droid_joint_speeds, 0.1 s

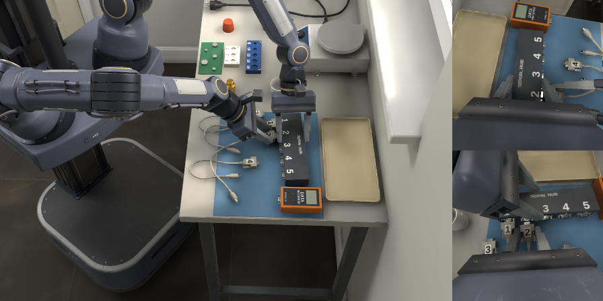R joints -23 79 26 84 63 -32 88, 503 232 27, 49 41 -77, 65 -76 0, 30. L joints 16 48 -8 91 44 30 69, 568 259 37, 37 -44 -82, -77 -64 0, 60. Torso joints 501. Base. Camera 1016 -515 1189, -39 44 -81, 78 63 -3

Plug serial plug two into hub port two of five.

[-0.01, 0.00, 0.00, 0.00, 0.00, -0.01, 0.00, 1.00, 0.00, 0.00, 0.00, 0.00, 0.00, 0.00, 0.00, 0.55, 0.000, 0.000, 0.000, 0.00]
